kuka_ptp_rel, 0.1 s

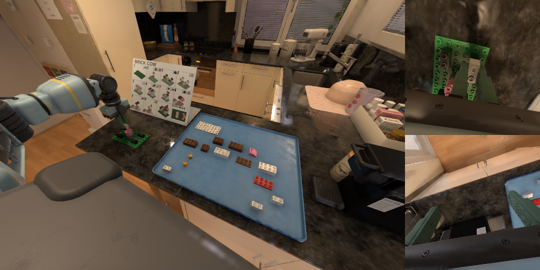R joints 4 118 45 135 128 -89 59, 289 -286 1168, 0 0 -100, 0 100 0, 110. L joints 98 82 -82 74 89 -86 -93, 418 648 961, 0 0 -100, 100 9 0, 14. Torso joints 463. Base. Head 30 43. Camera 149 41 1386, 64 36 -68, 49 -87 0

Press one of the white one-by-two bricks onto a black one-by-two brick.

L: PTP_REL {A1 -0.04, A2 -0.13, A3 -0.01, A4 -0.14, A5 -0.01, A6 0.05, A7 -0.01}
L: GRIP(7.3)
